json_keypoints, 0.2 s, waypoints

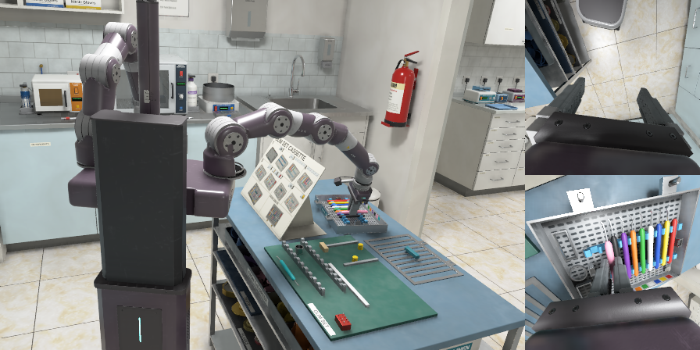R 383 -655 57, 30 7 -95, 93 22 31, 11. L 386 148 199, 0 0 -100, 0 100 0, 94. Base. Camera -1173 -322 776, 93 1 -36, 4 -100 7
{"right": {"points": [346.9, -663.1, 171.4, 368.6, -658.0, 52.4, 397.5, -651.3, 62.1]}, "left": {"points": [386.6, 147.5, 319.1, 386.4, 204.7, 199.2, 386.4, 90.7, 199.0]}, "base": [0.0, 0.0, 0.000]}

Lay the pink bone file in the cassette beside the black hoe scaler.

{"right": {"points": [344.6, -663.6, 166.0, 372.0, -657.0, 48.9, 390.8, -652.6, 55.3]}, "left": {"points": [385.7, 147.5, 319.3, 385.7, 204.5, 199.3, 385.6, 90.5, 199.3]}, "base": [0.1, 0.0, 0.000]}
